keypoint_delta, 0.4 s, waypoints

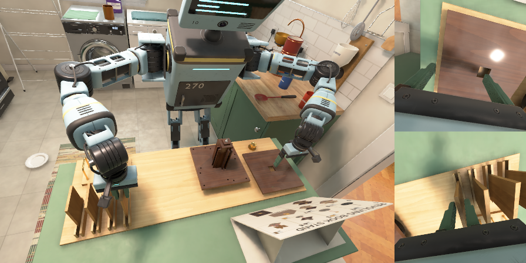R -168 599 288, 0 100 1, -97 0 -25, 20. L 517 678 533, 0 100 0, -97 0 -25, 104. Base. Camera 749, 9 70 71, 99 -13 0

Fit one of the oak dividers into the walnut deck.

R500509501500500498500500498 L501499500 B500500500
